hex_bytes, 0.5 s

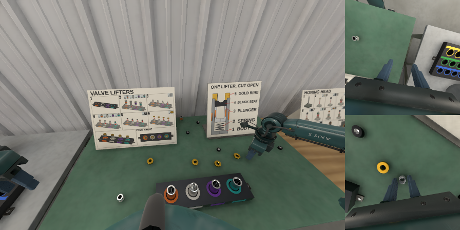R 373 490 318, -1 100 1, 68 0 73, 26. L -409 339 126, 0 100 0, -99 0 -12, 50. Base. Head -7 38. Camera 511, 0 62 79, 100 0 0

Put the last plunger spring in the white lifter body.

800800800800800800FED8008008008008008008C1800800800800800
